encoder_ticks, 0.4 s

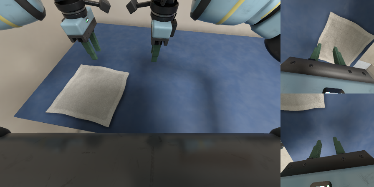R joints 132 20 -80 91 -82 100 -15, 521 -54 131, -1 4 -100, 100 -5 -1, 39. L joints 131 37 -80 96 99 -102 -32, 534 175 131, -1 -4 -100, -100 5 1, 39. Torso joints 291. Base. Head 0 61. Camera 214 -1 373, 48 0 -88, 0 -100 0
3546,2277,1133,3084,1119,3182,1879,39,3538,2467,1140,3143,3171,888,1689,39,291,0,0,2048,2049,2743

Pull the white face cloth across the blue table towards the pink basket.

3527,2193,1110,3015,1093,3158,1920,39,3522,2514,1111,3117,3143,907,1576,39,290,0,0,2048,2048,2743
